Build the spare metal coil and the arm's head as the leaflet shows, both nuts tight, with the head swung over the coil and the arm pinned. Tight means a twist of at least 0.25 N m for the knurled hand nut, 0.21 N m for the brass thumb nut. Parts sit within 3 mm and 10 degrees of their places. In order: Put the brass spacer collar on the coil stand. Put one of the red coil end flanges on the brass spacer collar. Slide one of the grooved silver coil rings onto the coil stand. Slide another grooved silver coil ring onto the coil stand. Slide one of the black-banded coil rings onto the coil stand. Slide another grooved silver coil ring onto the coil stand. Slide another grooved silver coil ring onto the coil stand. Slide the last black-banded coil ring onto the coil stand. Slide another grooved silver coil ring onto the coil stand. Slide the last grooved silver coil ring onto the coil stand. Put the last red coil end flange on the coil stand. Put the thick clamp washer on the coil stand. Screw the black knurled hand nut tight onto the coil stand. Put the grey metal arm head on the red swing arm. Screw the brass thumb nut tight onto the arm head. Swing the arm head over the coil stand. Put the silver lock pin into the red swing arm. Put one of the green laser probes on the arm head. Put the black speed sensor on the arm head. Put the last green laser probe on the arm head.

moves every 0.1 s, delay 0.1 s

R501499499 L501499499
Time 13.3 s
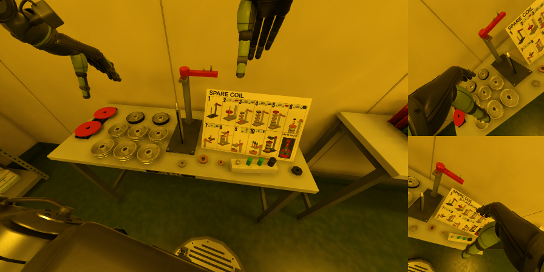C546 R521524330500600500530500595096t515488623i521606624m504606625r487607622l472604602e579498270 L424547352500600501470501404096t515512623i521394624m504394625r487393622l472396602e376536275 E517545

hold
R499500498500500502500
R496502497499500505500
R493504496498500507500e501501501
R490505496496500510500e501501500
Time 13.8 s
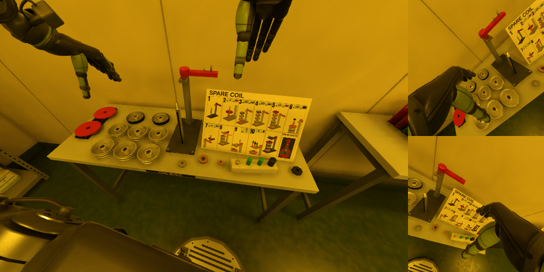C546 R519524329495600499530502595096t515488623i521606624m504606625r487607622l472604602e580499270 L424547352500600501470501404096t515512623i521394624m504394625r487393622l472396602e376536275 E517545

R486505494495501513500e502502501
R483506492494501516500e504504502
R480506491493502518500e505504502
R478504489491503521500e506505502
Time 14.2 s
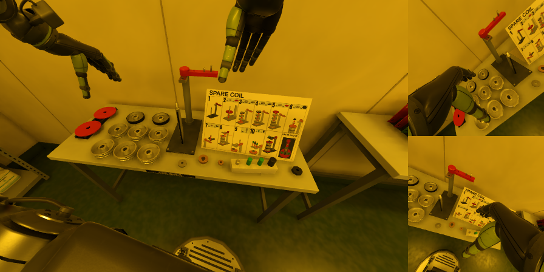C546 R510527326470595490529519594096t515488623i521606624m504606625r487607622l472604602e582500270 L424547352500600501470501404096t515512623i521394624m504394625r487393622l472396602e376536275 E517545

R475501487489504524500e507506502
R474498485486506527500e508507503
R473494483483507528500e509508503
R473489483481508530500e509508502
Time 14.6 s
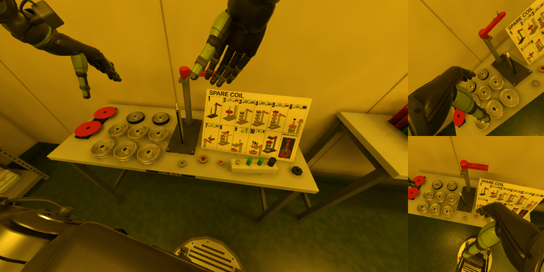C546 R497526319435572476523548584096t515488623i521606624m504606625r487607622l472604602e586503271 L424548352500600501470501404096t515512623i521394624m504394625r487393622l472396602e376536275 E517545

R474483484477511532500e510509502
R476477485473512533500e510510502
R480471488470513533500e511511502
R486467493467515533500e512512502
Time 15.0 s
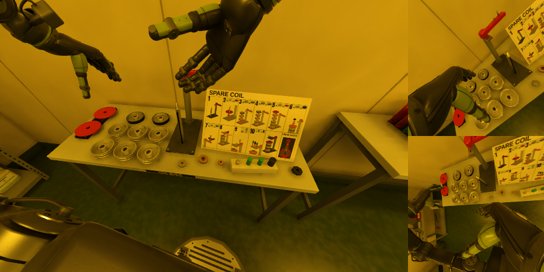C546 R484515313406521472503584555096t515488623i521606624m504606625r487607622l472604602e590507272 L424547352500600501470501404096t515512623i521394624m504394625r487393622l472396602e376536275 E517545

R491463498463516534500e513512502
R498461505458516534500e513513501
R506462513454515534500e513514501
R513465520451515533500e513514501
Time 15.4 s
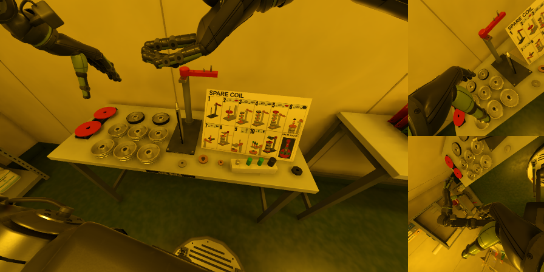C546 R483496317408462502462592500096t515488623i521606624m504606625r487607622l472604602e596513272 L424547352500600501470501404096t515512623i521394624m504394625r487393622l472396602e376536275 E517545

R520470527449515533500e513514500
R526478533446514533500e513515499
R530487537445513532500e512516500
R530493536445512532500e510515501
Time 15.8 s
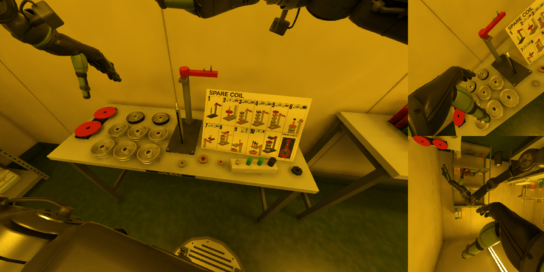C546 R494486334439449561421541455096t515488623i521606624m504606625r487607622l472604602e602519271 L424547352500600501470501404096t515512623i521394624m504394625r487393622l472396602e376536275 E517545

R527498533447511532500e506512502
R520503527451511530500
R513506518455510526500e498508506
R506511509459509521500e496506507
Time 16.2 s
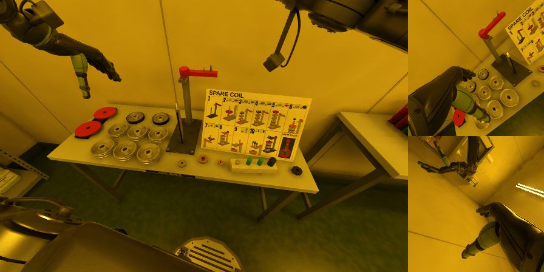C546 R504488348468490594412467466096t515488623i521606624m504606625r487607622l472604602e603523272 L423547352500600501470501404096t515512623i521394624m504394625r487393622l472396602e376536275 E517545

R501517501461507516500e494505508
R499523495461506513500e493505509
R497528489461506510500e493504508
R497531485461506507500e492500506
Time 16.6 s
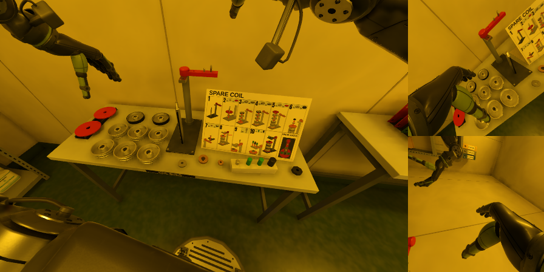C546 R504501347474541588420440505096t515488623i521606624m504606625r487607622l472604602e601525276 L424548352500600501470501404096t515512623i521394624m504394625r487393622l472396602e376536275 E517545

R497533483461508505500e490494505
R500531484461512504500
R503529487463517503500
R507525492466523502500e482476498
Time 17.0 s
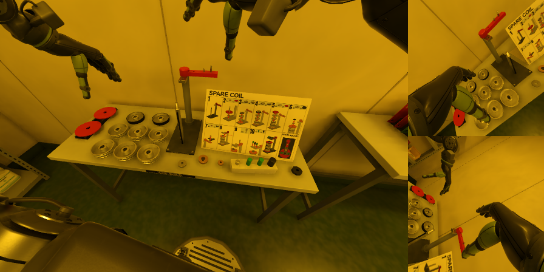C546 R504518339482582554431450552096t515488623i521606624m504606625r487607622l472604602e596521277 L424548352500600501470501404096t515512623i521394624m504394625r487393622l472396602e376536275 E517545

R511518494470526502500e481472495
R514512495475528502500e482474494
R515508495480528501500e482476493
R516504495484528501500e483478493
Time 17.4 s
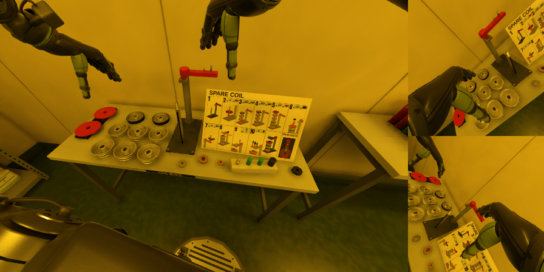C546 R510525336495597522462477590096t515488623i521606624m504606625r487607622l472604602e589510275 L424547352500600501470501404096t515512623i521394624m504394625r487393622l472396602e376536275 E517545

R516501494487527501500e484480493
R514499493490525500500e485482493
R513498493492523500500e486485493
R512497493494520500500e488487494
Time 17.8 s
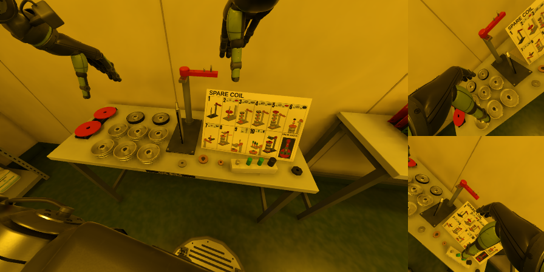C546 R516525333499600507500493600096t515488623i521606624m504606625r487607622l472604602e583502271 L424548352500600501470501404096t515512623i521394624m504394625r487393622l472396602e376536275 E517545

R511497494496518500500e489489494
R510496495497516500500e490490495
R508496494497512500500
R506496496498509500500
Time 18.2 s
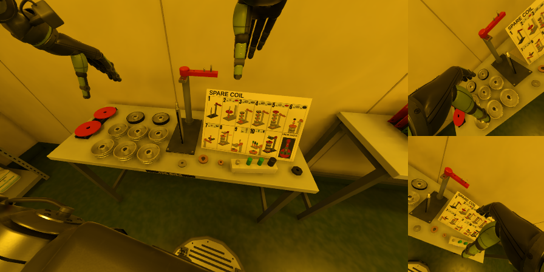C546 R520524331499600502522499597096t515488623i521606624m504606625r487607622l472604602e580499269 L424547352500600501470501404096t515512623i521394624m504394625r487393622l472396602e376536275 E517545

R504498497499506500500
R502499497500503500500
R501499498
hold
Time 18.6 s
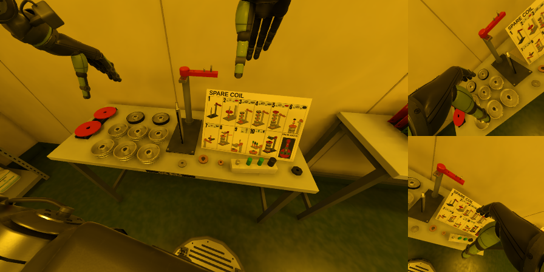C546 R521524330499600500530500595096t515488623i521606624m504606625r487607622l472604602e579497269 L424548352500600501470501404096t515512623i521394624m504394625r487393622l472396602e376536275 E517545

hold
R501499499
hold
R502498498
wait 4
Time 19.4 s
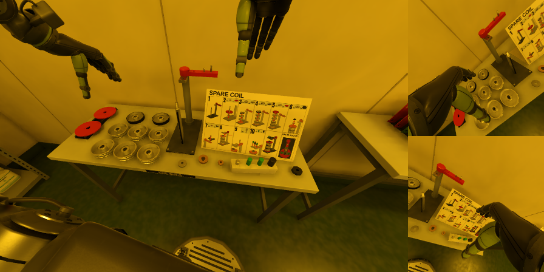C546 R521523330499600500530500595096t515488623i521606624m504606625r487607622l472604602e579497269 L424548352500600501470501404096t515512623i521394624m504394625r487393622l472396602e376536275 E517545

Li499500500m500513500r500505501
Li496500500m500539491r500528499l501515506
Li495500500m501557468r501560478l505546502
Li495500500m502547453r502559452l507563478
Lm502524459r504535447l506548454
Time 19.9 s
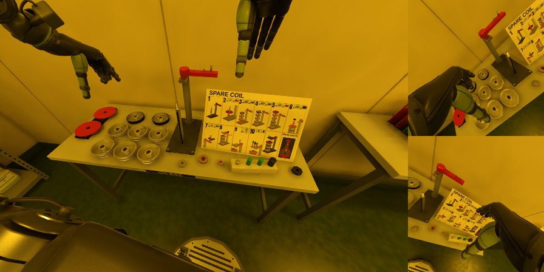C546 R521524330499600500530500595096t515488623i521606624m504606625r487607622l472604602e579497269 L424548352500600501470501404074t515512623i516395624m505451596r488451601l475442604e376536275 E517545

Ll503520458
Lr500500488l501502479
Ll500499493
Lr500500499l500499497
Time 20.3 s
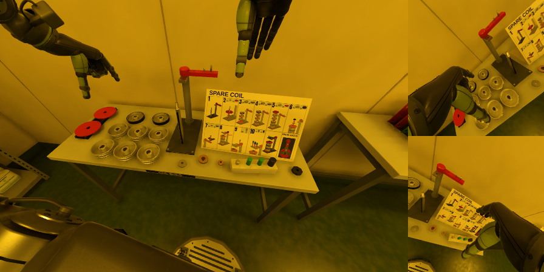C546 R521524330499600500530500595096t515488623i521606624m504606625r487607622l472604602e579497269 L424548352500600501470501404071t515512623i515395624m506457574r490460567l478462562e376536275 E517545

Ll500499497
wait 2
Ri498500500m500487500r500495501 Ll501500500
Ri496500500m500461491r500472499l501485506
Ri495500500m501443468r501440477l505454502
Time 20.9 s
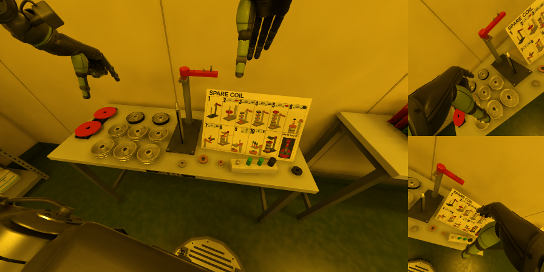C546 R521524330499600500530500595096t515488623i520606624m504599625r488604622l472604602e579497269 L424548352500600501470501404071t515512623i515395624m506457574r490460566l479461560e376536275 E517545

Rm502453453r502441452l507437478
Ri498500500m502476459r504465447l506452454
Rl504480458
Rr500500488l501498479
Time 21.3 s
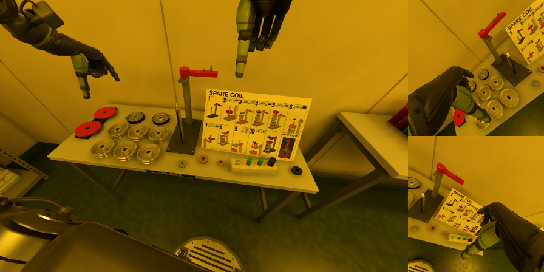C546 R521524330499600500530500595072t515488623i516605624m506544576r490540569l478538567e579497269 L424548352500600501470501404071t515512623i515395624m506457574r490460566l479461560e376536275 E517545

Rr500500497l500502494
Rl500501497
hold
Rl501500498
hold
B500501500
B501506501
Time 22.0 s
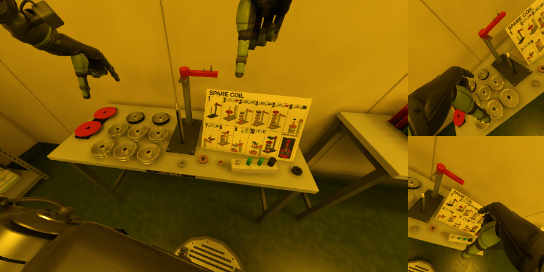C546 R521524330499600500530500595072t515488623i516606624m506543574r490540566l479539560e579497269 L424548352500600501470501404071t515512623i515395624m506457574r490460566l479461560e376536275 E517545

B503512503
B505519504
B506526506
B507532507
